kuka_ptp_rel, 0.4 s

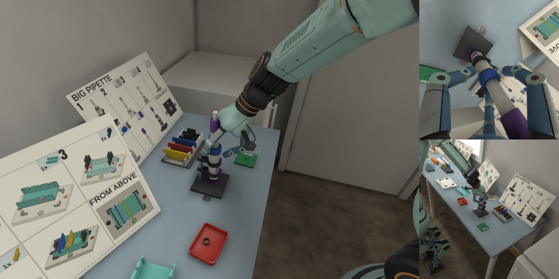R joints 47 6 119 49 39 -86, 371 -268 151, 46 4 -89, 89 6 46, 54, tips 0 -35 146, 30 18 146, -30 18 146. Torso joints 160. Camera 246 235 574, 22 -77 -61, -96 -28 1

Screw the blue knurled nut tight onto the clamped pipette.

PTP_REL {A1 2.35, A2 12.24, A3 -18.66, A4 -10.79, A5 26.24, A6 -34.36}
GRIP(54.2)
